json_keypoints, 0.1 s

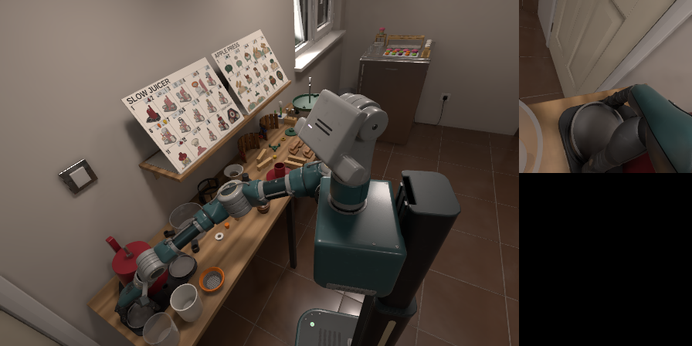R 676 167 791, -3 8 -100, 89 45 1, 92, tips 15 -8 124, 24 99 126, 6 97 125, -10 42 56, -22 42 51. Base. Camera 95 417 1661, 26 -73 -63, -96 -24 -12
{"arm": {"points": [679.5, 157.2, 910.9, 625.8, 142.0, 790.8, 725.6, 192.4, 791.9], "thumb": [14.8, -8.4, 124.2], "index": [23.6, 99.3, 126.3], "middle": [5.7, 97.5, 125.3], "ring": [-10.4, 42.2, 56.0], "little": [-21.9, 41.9, 51.2]}, "base": [0.0, 0.0, 0.000]}

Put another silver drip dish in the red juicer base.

{"arm": {"points": [680.4, 154.9, 904.1, 633.0, 144.4, 784.1, 719.9, 187.8, 785.3], "thumb": [15.8, 5.6, 127.2], "index": [21.6, 96.3, 127.3], "middle": [6.6, 89.5, 126.3], "ring": [-10.4, 43.2, 56.0], "little": [-21.3, 41.5, 51.7]}, "base": [-0.1, -0.1, -0.001]}
